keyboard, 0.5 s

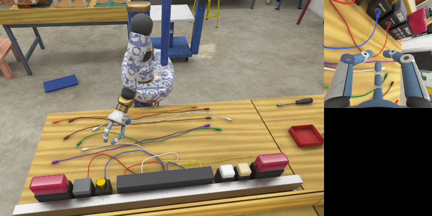R -236 864 622, -36 56 -75, -90 -41 13, 28, tips 0 -22 147, 19 11 146, -19 11 146. Base. Camera 962, 2 72 70, 100 -2 0

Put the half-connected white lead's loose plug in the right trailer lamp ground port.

> a35 f12 w13 e20 l1
